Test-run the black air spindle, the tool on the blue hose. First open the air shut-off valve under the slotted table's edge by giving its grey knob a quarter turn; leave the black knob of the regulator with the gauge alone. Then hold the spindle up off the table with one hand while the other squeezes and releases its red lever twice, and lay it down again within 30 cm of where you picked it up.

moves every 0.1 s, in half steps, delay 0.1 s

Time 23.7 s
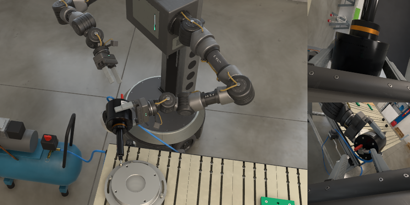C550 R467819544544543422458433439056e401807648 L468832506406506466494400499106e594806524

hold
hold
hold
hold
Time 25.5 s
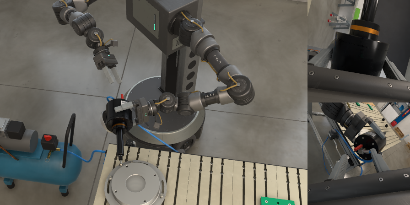C550 R467820543545543422456434439056e403808646 L468832506406506466494400499106e594806524

R517516463500498496500
R517514469501498497500
R518512475
R515510479
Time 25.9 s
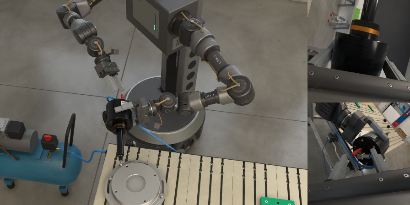C550 R470824535548542423456436437056e408809641 L468832506406506466494400499106e594806524

R515508483
R511504491
hold
hold
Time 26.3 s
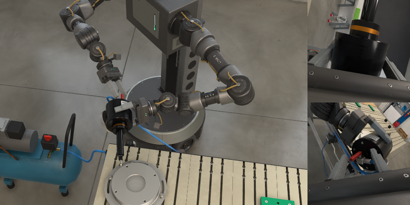C550 R473826531548542423456436437056e411810639 L468832506406506466494400499106e594806524

R499494507498500501460
R500496506498500501460
R500496504500500500460
R502496504500500500460
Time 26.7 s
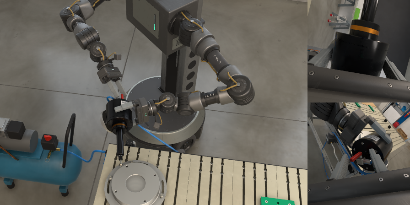C550 R473826531548542423456436437037e411810639 L468832506406506466494400499106e594806524

R499492503500502500471 L501484508498502505500
R502494504
L501484508
hold
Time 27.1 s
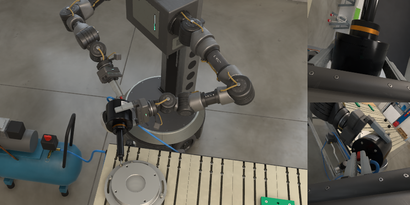C550 R473826531547542423455436438009e411810639 L469832506406506467494400498106e594806525

hold
R502498506500498500500
hold
hold
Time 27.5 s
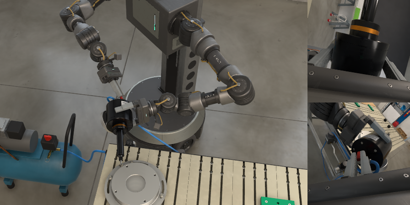C550 R473826531547542423455436438009e411810639 L469832506406506467494400499106e594806525

hold
hold
hold
hold
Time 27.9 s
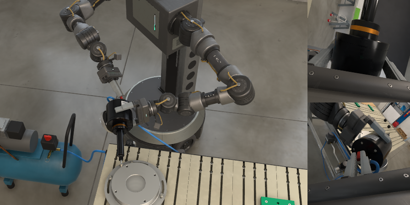C550 R473826531547542423455436438009e411810639 L469832506406506467494400499106e594806525

hold
R502498506500498500540
R502498506500498500540
R502498506500498500540
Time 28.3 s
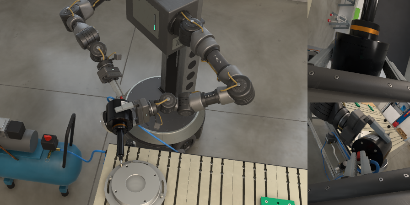C550 R473826531547542423455436438009e411810639 L469832506406506466494400499106e594806525

R502496504500500500540
R500492504500500500528
hold
hold
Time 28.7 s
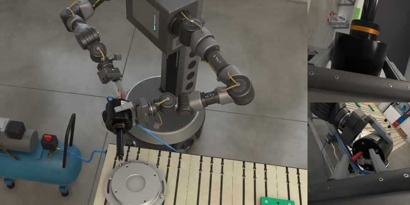C550 R473826531548542423456436437056e411810639 L468832506406506467494400498106e594806524

hold
hold
hold
hold
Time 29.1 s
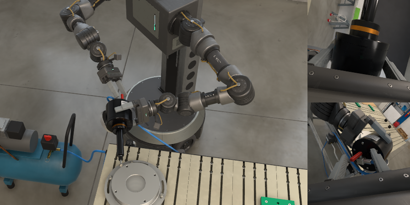C550 R473826531548542423456436437056e411810639 L468832506406506467494400498106e594806524

hold
R500496506498500501460
R500496506498500501460
R500496506500500500460
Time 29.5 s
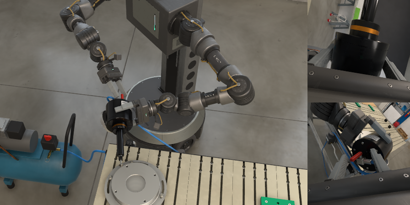C550 R473826531548542423456436437056e411810639 L468832506406506467494400498106e594806524

R502496506500500500460
R502494504498500501462
R501494502
hold
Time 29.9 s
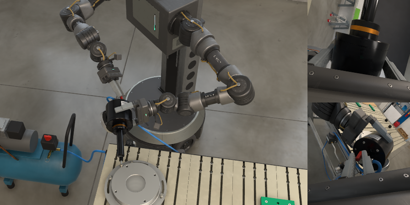C550 R473826531547542423456436438010e411810639 L469832506406506467494400498106e594806525

R502500506500500500500
hold
hold
R504498505
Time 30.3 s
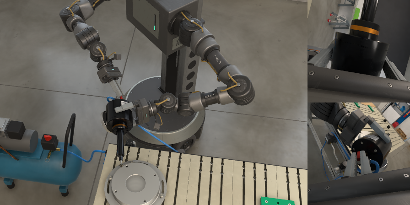C550 R472826531547542422455435438009e411810639 L469832506406506467494400499106e594806524

hold
hold
hold
hold
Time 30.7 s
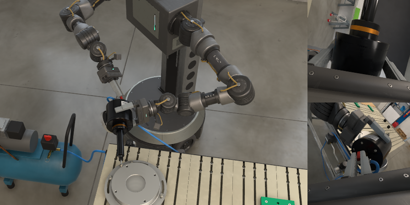C550 R473826531547542422455435438009e411810639 L469832506406506467494400499106e594806525

hold
hold
hold
hold
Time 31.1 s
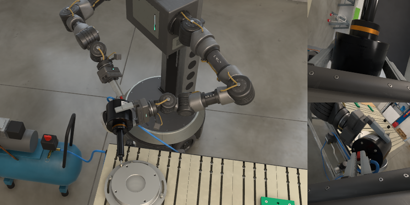C550 R473826531547542422455435438009e411810639 L469832506406506467494400499106e594806525

hold
hold
hold
hold
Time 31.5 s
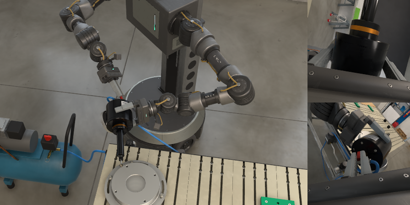C550 R473826531547542422455435438009e411810639 L469832506406506467494400499106e594806525

hold
hold
hold
hold
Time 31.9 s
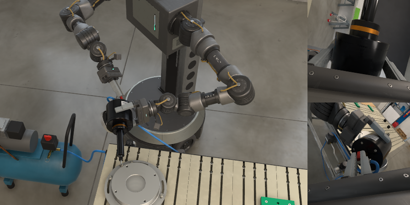C550 R473826531547542422455435438009e411810639 L469832506406506467494400499106e594806525

hold
hold
hold
hold
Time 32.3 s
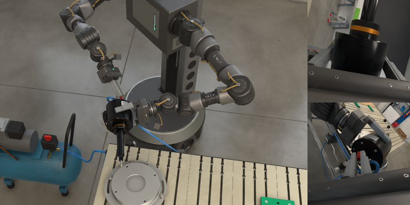C550 R473826531547542422455435438009e411810639 L469832506406506467494400499106e594806525

hold
hold
hold
hold
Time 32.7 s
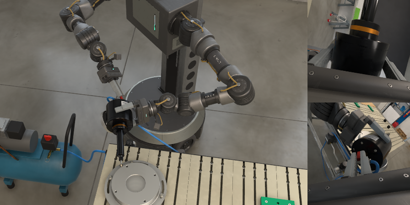C550 R473826531547542422455435438009e411810639 L469832506406506467494400499106e594806525

hold
R504498505500498500540
R504498505500498500540
R504498505500500500540
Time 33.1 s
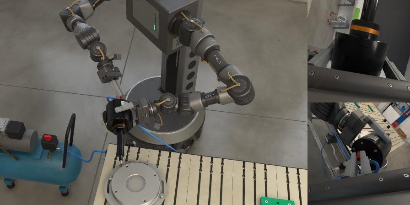C550 R473826531548542423455436438014e411810639 L469832506406506466494400498106e594806524

R500496504500500500535
hold
hold
R499494509
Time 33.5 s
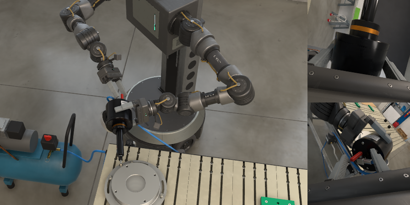C550 R473826531548542423455436437056e411810639 L468832506406506467494400499106e594806524

R490486524
R479474542 L503484503
R466460562 L518484497
R459450574 L539486485
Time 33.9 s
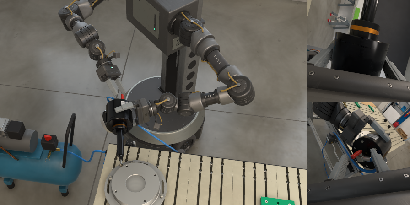C550 R470823535548542423455436438056e406808643 L469832506406506467494400498106e595806525

R457444579 L568488471
R459440578 L589490460498500505500
R461442573e456474551 L600492453e583506563
R465448567e463478546 L601492451497500503500
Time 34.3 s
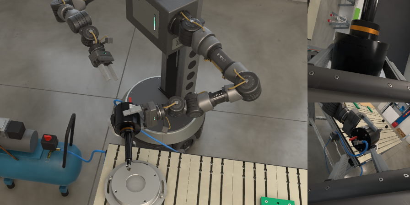C550 R462814549547542423455436438056e396803654 L482833500405506468494400498106e608806534

R471456556 L601492451497500503500
R479468542 L601492451e556506555
R490482524 L602494453498500505500e550506551
L599492452e540506544
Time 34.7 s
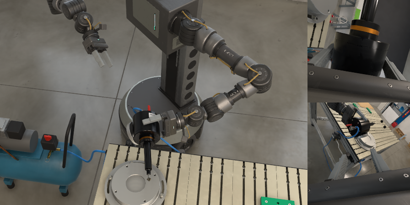C550 R456807558548542423455436438056e392801660 L501834490405506469494400498106e619808545

R500496506 L599492452e531502537
L599492452497500503500e527502532
L599490452e522504527
R500496506 L597490452e514502518
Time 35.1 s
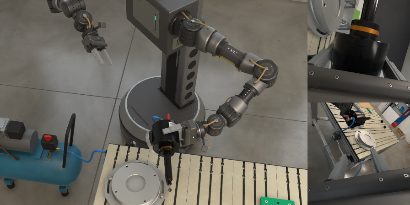C550 R456806558548542423456436437056e392801660 L520836480405506471494400498106e624808551

L599492452497500503500e509504511
L597494452e505510507
L596492451e501516502
L596492451497500503500e493522494
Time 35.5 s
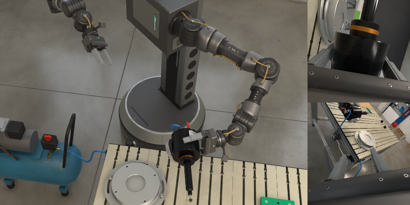C550 R456806558548542423456436437056e392801660 L540837471404506472494400498106e625809552

L595492453e490520487
L593492454e486524482
L581496459e483528479
Re501500502 L568498465496500502500e478532479
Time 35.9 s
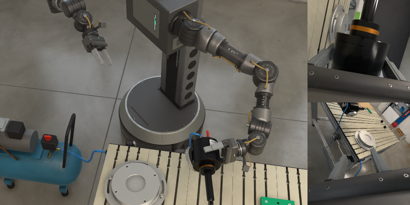C550 R456806558548542423456436437056e392800660 L559838461404506473494400499106e622813549

L550510474497500499500e477528477
L537522480498500494500
L520536491498498490500
L507540497499500487500
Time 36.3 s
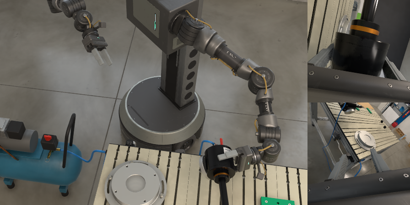C550 R456806558548542423456436437056e392801660 L569844456404509473490400499106e618817545

L497534503499500487500
L498524505499500487500
L499514507498500486500
L499508507498500486500
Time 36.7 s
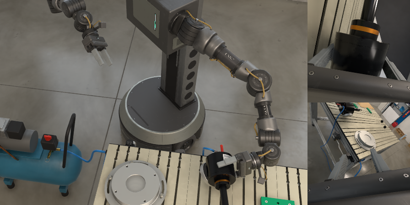C550 R456806558548542423456436437056e392801660 L570853455406520473480402499106e617815544

L493500505499500483500
L492502506500500478500
L486504504501500471500e501432493
L484506504500500470500e500432496
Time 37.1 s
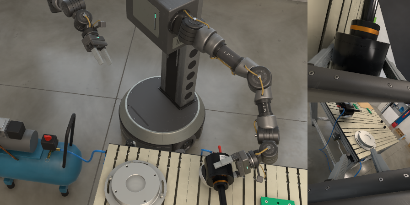C550 R456806558548542423456436438056e392801660 L567854456409532473467406500106e616806542

L484506504500500470500
L484510504502500469500e492434497
L484512504500500465500e490436496
L482514503501500462500e482448488
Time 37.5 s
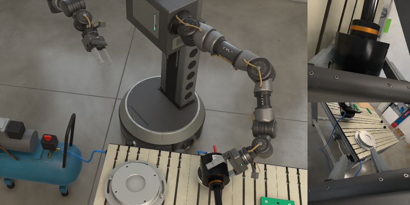C550 R456806559548542423456436438056e392800660 L563855456418551473447415500106e614792540

L482518503501498461500e476456484
L484518503502498464500e476468484
L486518504501498467500
L491516504502498475500
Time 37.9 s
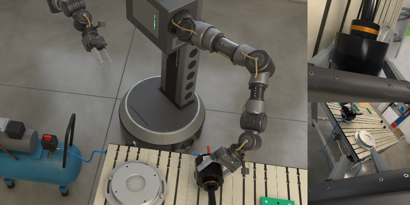C550 R456806559548542423456436438056e392801660 L558857456436572473425434500106e609784538

L494514502503498481500
L499510503503498492500
hold
hold
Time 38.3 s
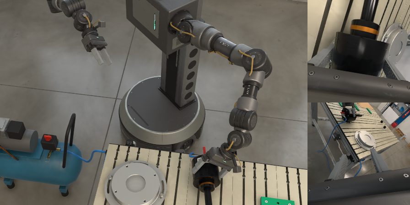C550 R456806559548542423456436438056e392801660 L557859456446580473417444500105e607782536

hold
L505506502
hold
hold
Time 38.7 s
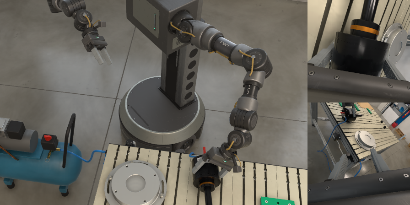C550 R456806559548542423456436438056e392801660 L557859456446580473417444500106e607782536

R500502496 L505504502
R500502494
hold
hold
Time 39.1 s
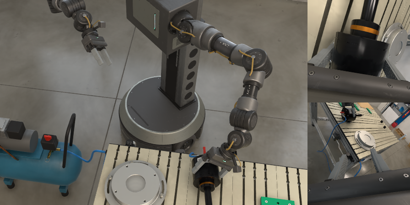C550 R456806558548542423456436438056e392801659 L557859456446580473417444500106e607782536

hold
hold
L503488501499500503500
hold
hold
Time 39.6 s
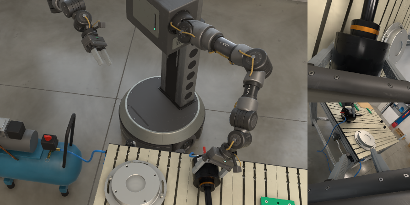C550 R456806557548542423456436438056e392801659 L557859456446580474417444500106e607782536

hold
L502484506
hold
hold
hold
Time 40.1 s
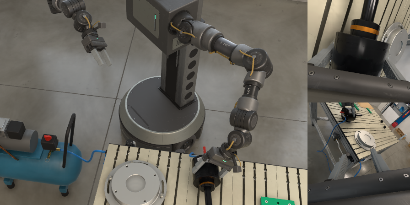C550 R456806557548542423456436437056e392801659 L557859456446580474417444500106e607781537

L502482506
hold
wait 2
L499494503500500500510
hold
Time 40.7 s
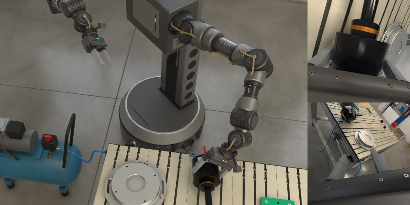C550 R456806557548542423456436437056e392801659 L557859456446580473417444500109e607781537

hold
L498502505500500500500
L499502503
L509498505504498498500
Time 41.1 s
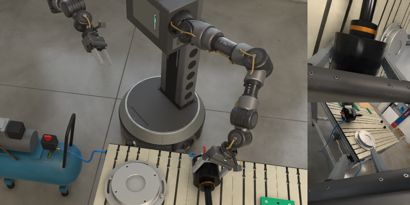C550 R456806558548542423456436438056e392801659 L557858457446580473417444500110e607781537

L520490507504498498500
R500500500 L528476510
L530462514
L536446517
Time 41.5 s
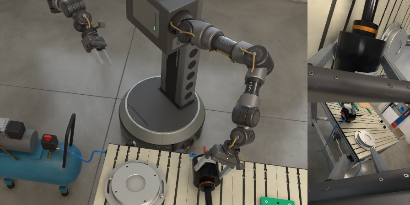C550 R456806558548542423456436438056e392801659 L561854458447581474417445499110e609778539

L543432519
L550420525
L552414526
L547422524
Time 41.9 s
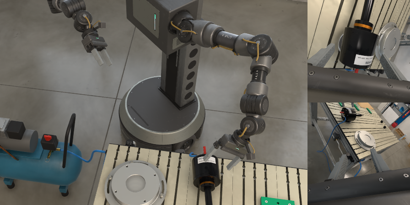C550 R456806558548542423456436438056e392801659 L570840462447581474417445499110e612768546

L536442517
L519468509
hold
hold
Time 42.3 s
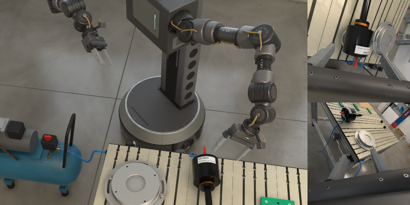C550 R456806558548542423456436438056e392801659 L575832464447581474417445499110e613764550

hold
hold
hold
hold
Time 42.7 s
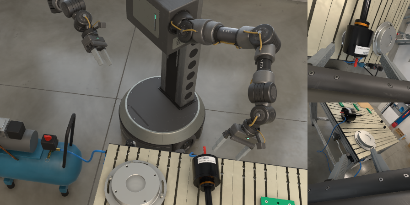C550 R456806558548542423456436438056e392801659 L575832464447581474417445499110e613764550

hold
hold
hold
hold
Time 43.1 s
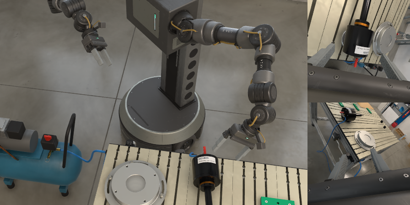C550 R456806558548542423456436438056e392801659 L575832464447581474417445499110e613764550

done
